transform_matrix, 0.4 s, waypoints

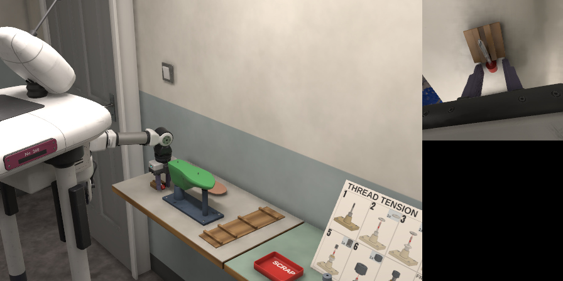R 829 169 21, 1 7 -100, 95 -30 -1, 34. Base. Camera -613 -1112 991, 75 54 -37, 58 -82 -1
matrix: 0.304 0.952 0.013 0.829 0.950 -0.304 0.067 0.169 0.068 -0.008 -0.998 0.021; gripper: 0.034
base: 0.000 0.000 0.000

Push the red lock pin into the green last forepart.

matrix: 0.304 0.953 0.014 0.829 0.950 -0.304 0.067 0.169 0.068 -0.007 -0.998 0.018; gripper: 0.000
